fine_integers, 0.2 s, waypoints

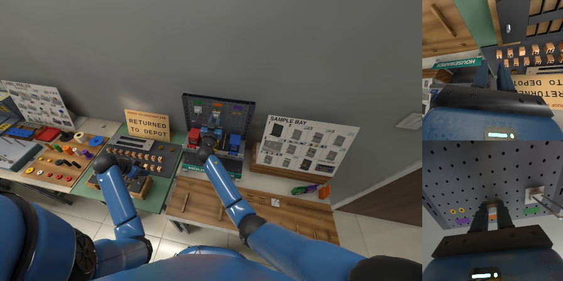R 693 32 369, 99 -12 -1, 12 99 0, 25. L 451 359 216, 35 -23 -91, 53 85 -1, 24. Base. Camera 106 6 925, 62 5 -78, 8 -100 0
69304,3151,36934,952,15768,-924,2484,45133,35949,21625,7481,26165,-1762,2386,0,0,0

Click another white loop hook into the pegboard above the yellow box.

69418,3114,36923,921,15719,-953,23,45132,35946,21624,7482,26165,-1761,2386,4,6,2
